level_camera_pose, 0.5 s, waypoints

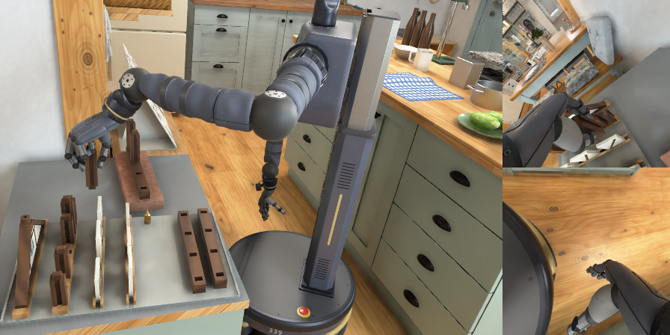R 235 1125 1623, 60 74 -31, -61 67 44, 96, tips 15 -12 123, 21 106 124, 4 106 125, -13 107 122, -28 104 102. L -312 514 877, -1 100 -1, 95 1 30, 20, tips 15 -28 124, 23 -64 125, 6 -63 125, -10 -42 56, -22 -42 51. Base. Camera 1413, 6 48 88, 99 -12 0
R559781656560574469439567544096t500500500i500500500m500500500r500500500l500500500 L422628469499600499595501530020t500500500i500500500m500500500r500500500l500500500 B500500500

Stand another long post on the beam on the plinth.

L435632516500600499593501536006t503477492i498512496m500511495l501500500
